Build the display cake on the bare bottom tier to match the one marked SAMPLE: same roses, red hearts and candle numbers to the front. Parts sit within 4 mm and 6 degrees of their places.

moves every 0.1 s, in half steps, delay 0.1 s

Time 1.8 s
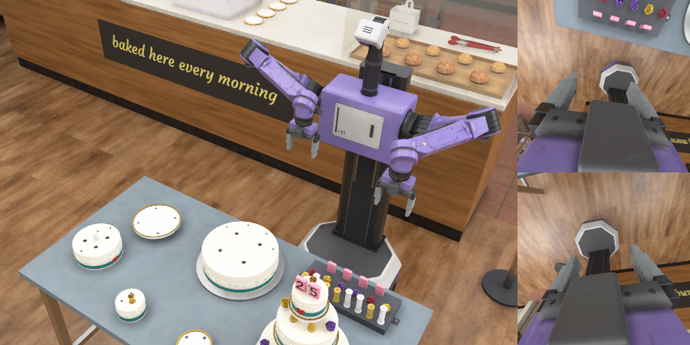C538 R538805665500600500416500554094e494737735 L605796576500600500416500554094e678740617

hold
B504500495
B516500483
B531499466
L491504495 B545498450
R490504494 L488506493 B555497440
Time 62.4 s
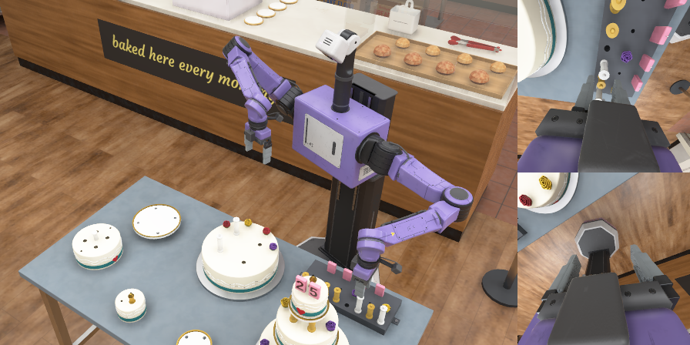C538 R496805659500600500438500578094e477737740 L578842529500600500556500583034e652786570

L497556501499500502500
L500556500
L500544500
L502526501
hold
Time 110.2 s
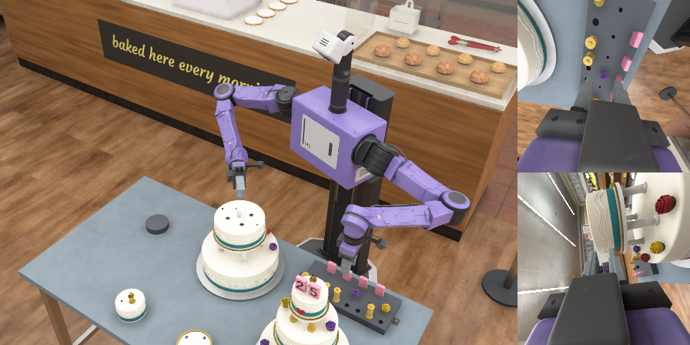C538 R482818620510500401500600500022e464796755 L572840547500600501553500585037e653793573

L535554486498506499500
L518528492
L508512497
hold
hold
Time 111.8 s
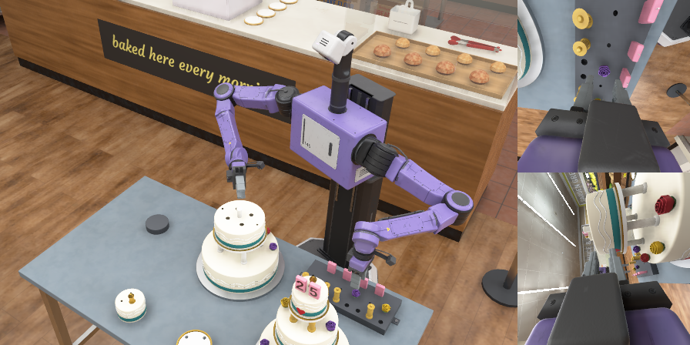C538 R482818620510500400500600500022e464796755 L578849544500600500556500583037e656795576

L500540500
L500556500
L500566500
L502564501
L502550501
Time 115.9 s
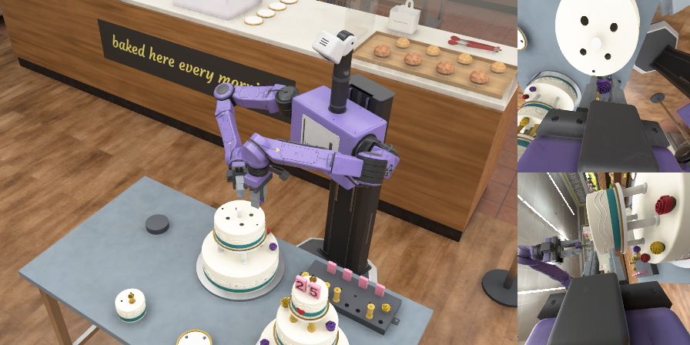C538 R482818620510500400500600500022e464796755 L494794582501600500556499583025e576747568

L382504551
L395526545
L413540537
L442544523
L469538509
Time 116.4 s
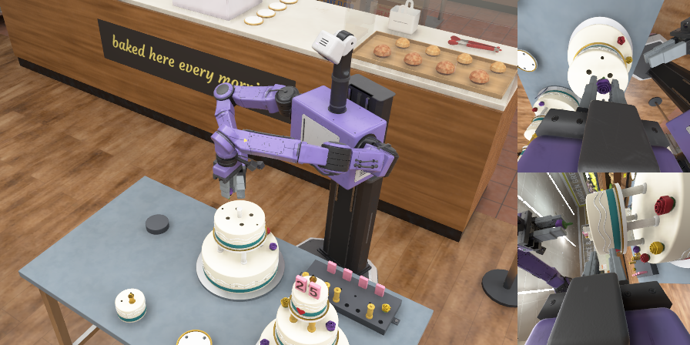C538 R481818620510500400500600500022e464796755 L471795593501600500556499583025e553750584

L487524499
hold
hold
hold
hold
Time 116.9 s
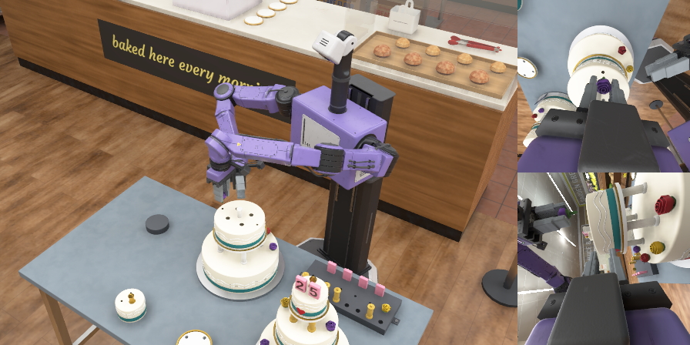C538 R482818620510500400500600500022e464796755 L466800594500600500556500583025e550753586

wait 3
L501510498
L501522496
L501532496
L501532498
L500532500e501518487
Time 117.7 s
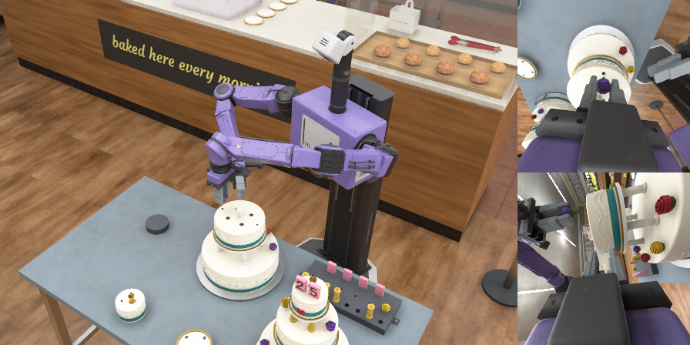C538 R482818620510500400500600500022e464796755 L467803594500600500556500583025e550754585

L500532500
L500532500
L501528498502498501500
L500520500
hold
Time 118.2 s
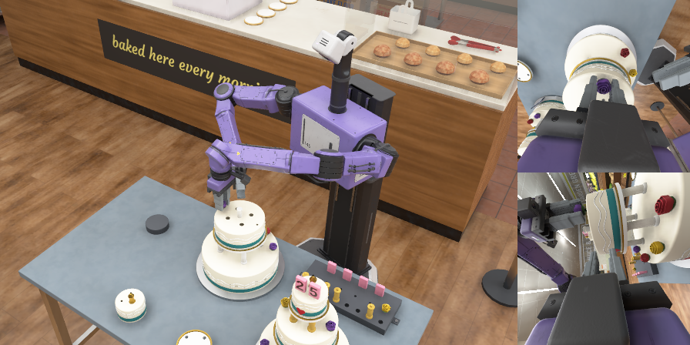C538 R482818620510500400500600500022e464796755 L466810594500600500556500583025e550757583

hold
hold
L500500500500500500510
hold
hold
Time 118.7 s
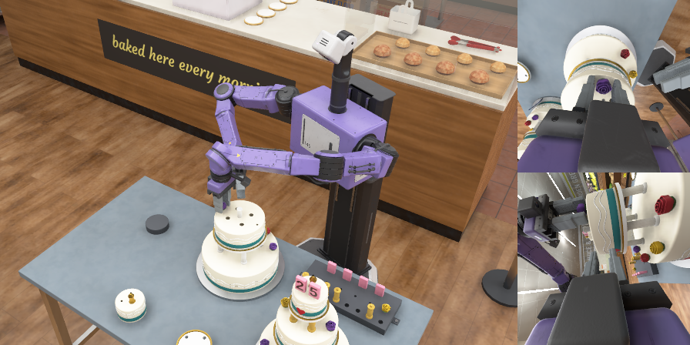C538 R482818620510500400500600500022e464796755 L466811594500600500555500583035e550757582

hold
L502496501
L502486501
L503470499
L503448497
L510436495
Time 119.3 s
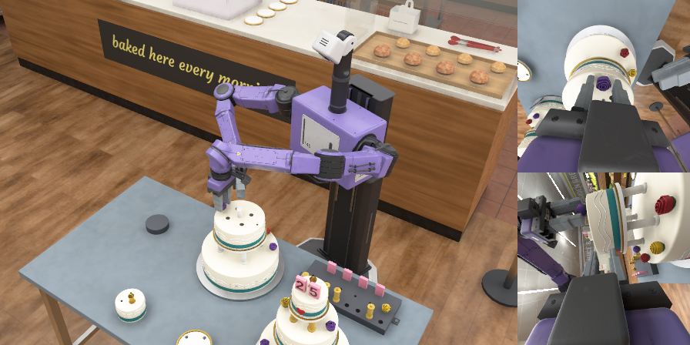C538 R482818620510500400500600500022e464796755 L467808594500600500555500583035e550757583

L532440484
L558454471e554472461
L588472457e581476435
L606486447e600482425
L616502444e611490425
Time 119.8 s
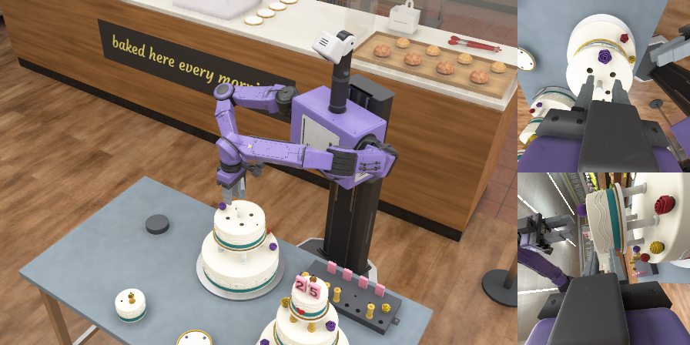C538 R482818620510500401500600500022e464796755 L479798587499600500555500583035e563750575

L619516443e613502430
L618532445e613514436
L615542446e610526442
L613550447e609534450
L613550447499502497500e610540459
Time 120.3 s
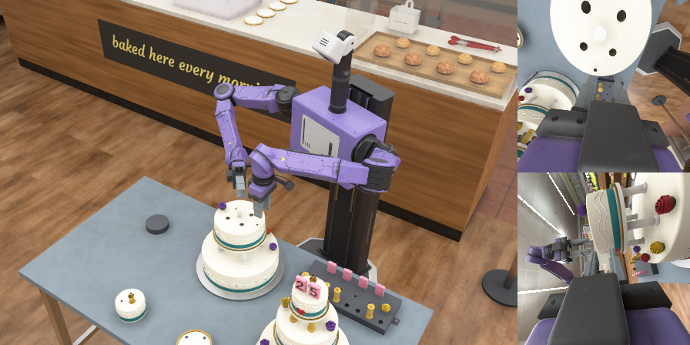C538 R482818620510500401500600500022e464796755 L504804575499600500555500583035e587753561

L613552445
L613550445
L613550447
L613552447
L613552447
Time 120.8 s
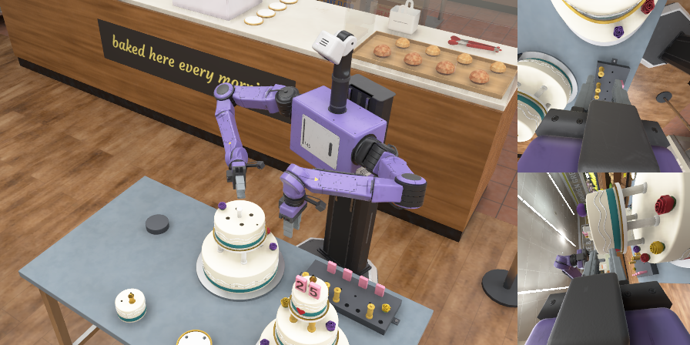C538 R482818620510500401500600500022e464796755 L528815564499600500556500583035e612763556

L613552445
L613552445
L613552445
L611552446
L611552446
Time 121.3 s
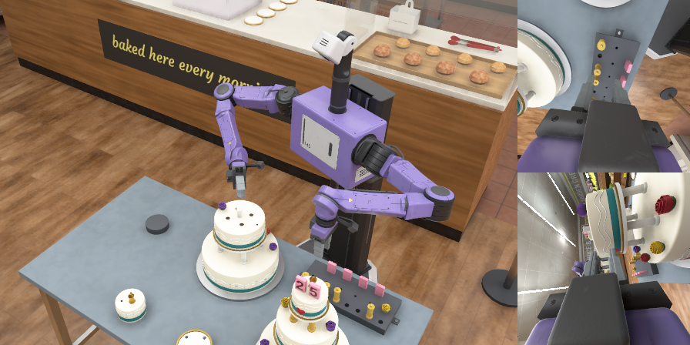C538 R482818620510500401500600500022e464796755 L550824554499600500556500583035e631775559

L613552445
L613552445e582566560
L613552445e574562565
L613552445e563554565
L613550445
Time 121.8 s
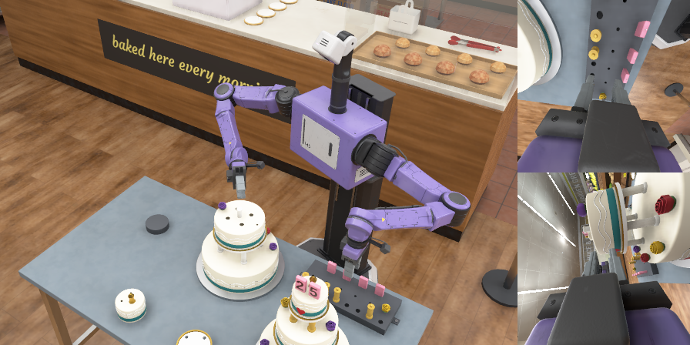C538 R482818620510500401500600500022e464796755 L574835542499600500556500583035e650791570

L613552445
L608550447
L600548453
L576542465
L550534476
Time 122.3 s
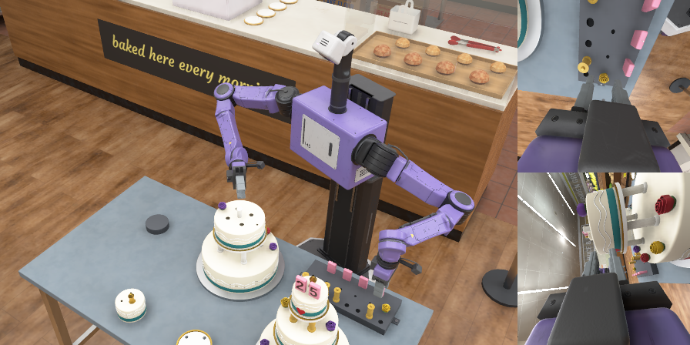C538 R482818620510500401500600500022e464796755 L596846531500600501556500583035e660801583

L524522488
L510512495
hold
hold
hold
L500514500
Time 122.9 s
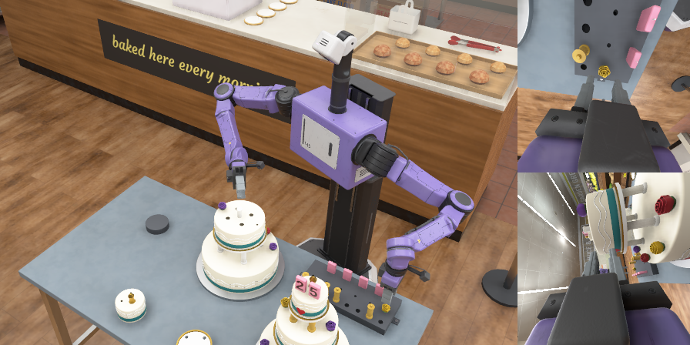C538 R482818620510500400500600500022e464796755 L601850529500600500556500583035e661804587

L500532500e498516506
L500558500e496524509
L500574500e496528511
L500572500
L500556500
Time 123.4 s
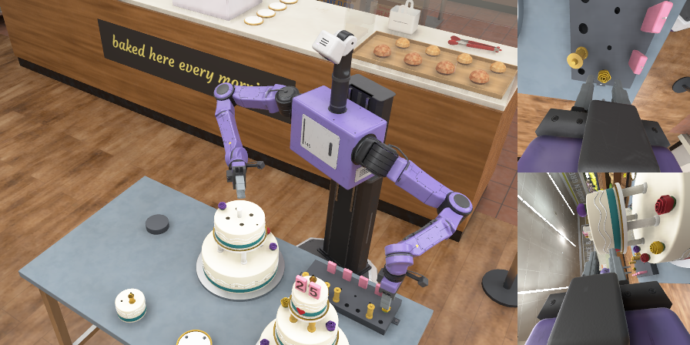C538 R482818620510500400500600500022e464796755 L601859529500600501556499583035e660808588

L500532500
hold
hold
L500500500500500500464
hold
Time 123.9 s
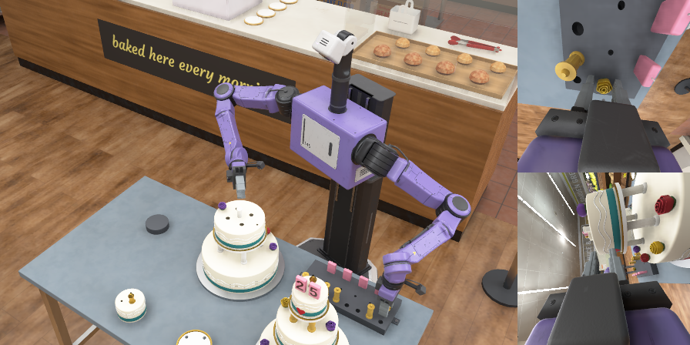C538 R482818620510500400500600500022e464796755 L601865529500600500556500583035e660809588

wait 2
L500498500
L500486500
L500468500
L499440502
L497418503e505480493
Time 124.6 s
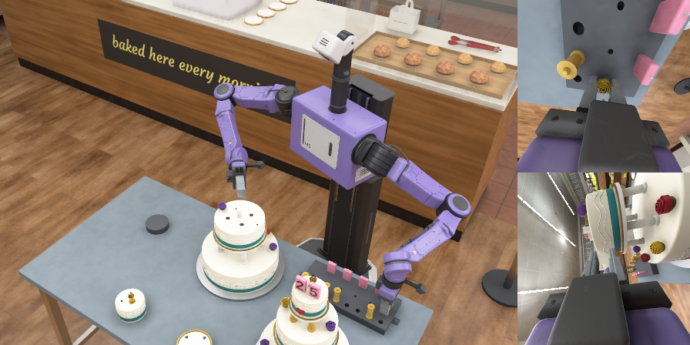C538 R482818620510500400500600500022e464796755 L601862529500600500556500583025e661807588

L482410508e501476485
L464416516
L436428527
L413436537
L397442544
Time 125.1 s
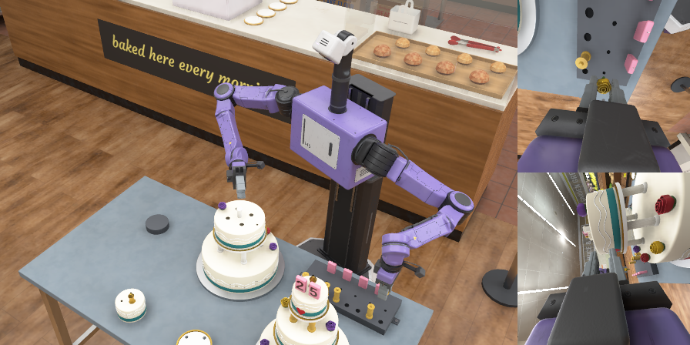C538 R482818620510500400500600500022e464796755 L594845532500600500556500583025e659800582

L391444548
L389446549
L389446549
L389446549
L389444547
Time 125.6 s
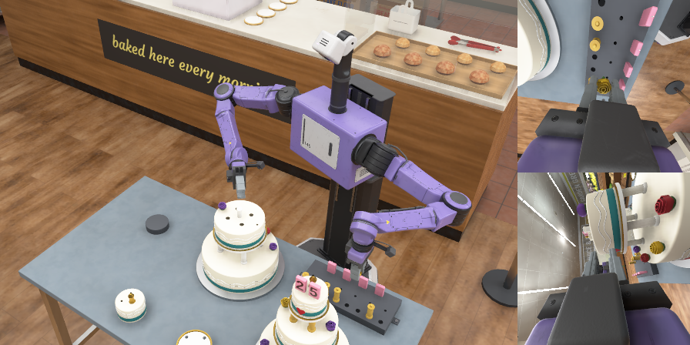C538 R482818620510500400500600500022e464796755 L570833542501600500556499583025e647788567

L389444547
L389444547
L389446549
L389444549
L389444547
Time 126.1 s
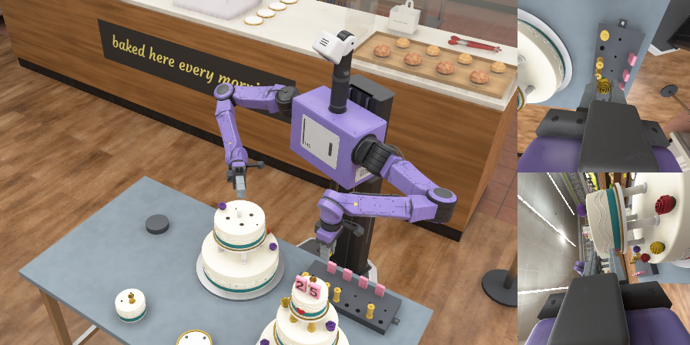C538 R482818620510500400500600500022e464796755 L549822551501600500556499583025e632776559

L388444547
L388444547
L388444547
L388444547
L389444547e391452520
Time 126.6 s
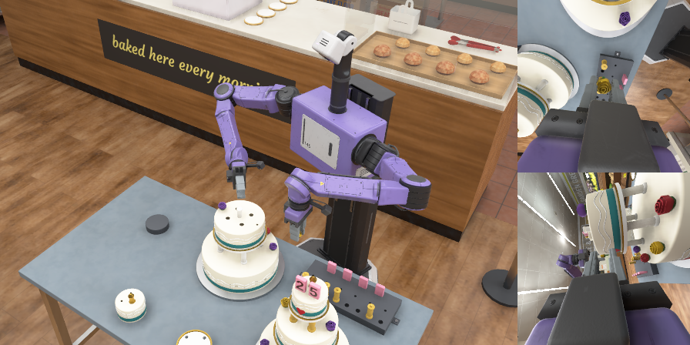C538 R482818620510500400500600500022e464796755 L525811562501600500556499583025e608760556

L389446547e391460527
L392450546e395468532
L406462539
L424474531
L452492518
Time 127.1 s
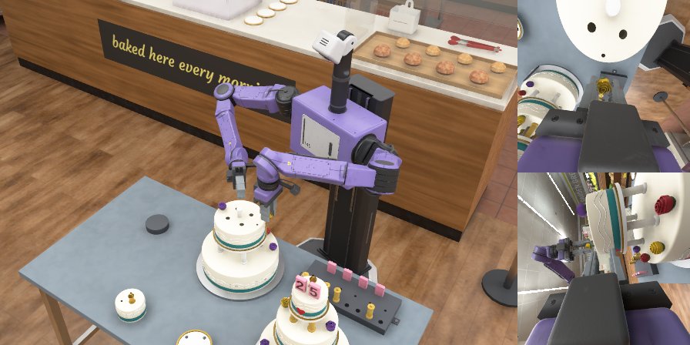C538 R482818620510500400500600500022e464796755 L502800572501600500556499583025e585751562

L473508509
hold
hold
hold
hold
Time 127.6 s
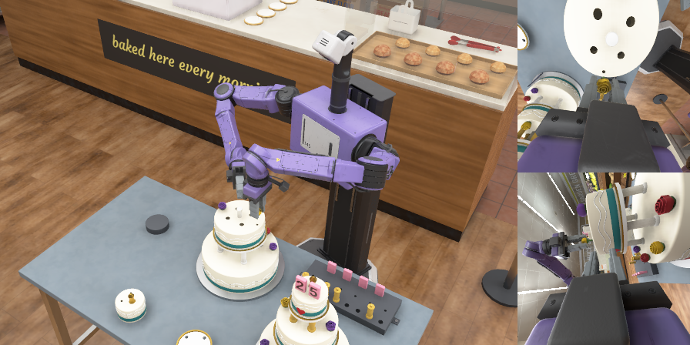C538 R482818620510500400500600500022e464796755 L496800574500600500556500583025e579751565

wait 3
L500512500500498500500
L500522500
L500532500
L501532498
L500532500
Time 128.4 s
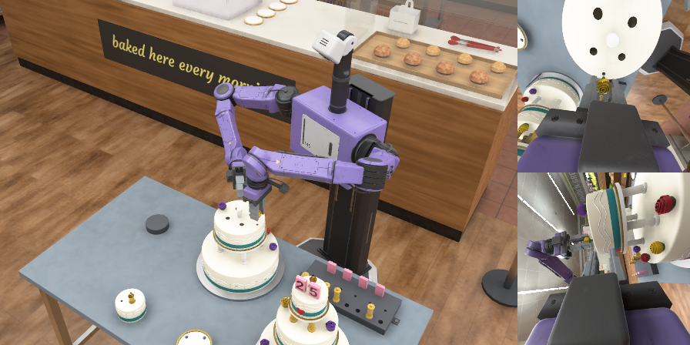C538 R482818620510500400500600500022e464796755 L496804574500600500555500583025e579752564

L502532501
L500532500
L500528500e501518492
L500520500
hold
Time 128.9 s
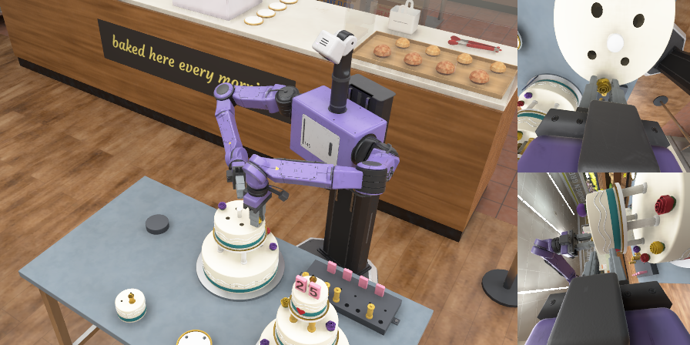C538 R482818620510500400500600500022e464796755 L496810574500600500555500583025e579754563

hold
hold
L500500500500500500510
hold
hold
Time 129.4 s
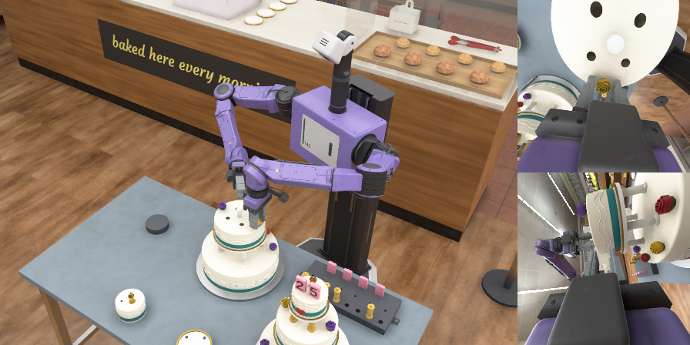C538 R482818620510500400500600500022e464796755 L496811574500600500555500583035e579755562

hold
L500492500
L500478500
L503460499
L505444498
L520446493
